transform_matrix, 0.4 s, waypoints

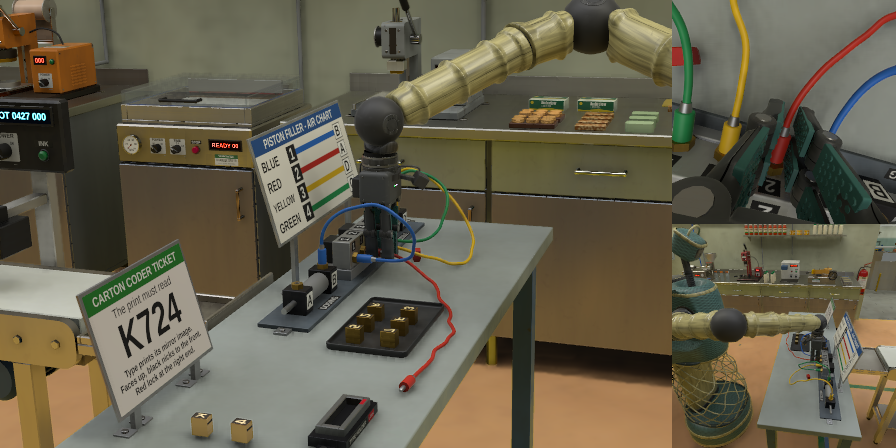R 795 -23 56, 0 0 -100, -14 99 0, 13. Camera -44 1609 617, 48 -84 -27, -87 -49 -3
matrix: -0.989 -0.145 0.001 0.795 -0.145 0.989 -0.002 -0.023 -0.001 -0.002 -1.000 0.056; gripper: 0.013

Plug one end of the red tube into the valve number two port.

matrix: -0.989 -0.145 -0.003 0.799 -0.145 0.989 0.005 -0.022 0.002 0.006 -1.000 0.056; gripper: 0.000
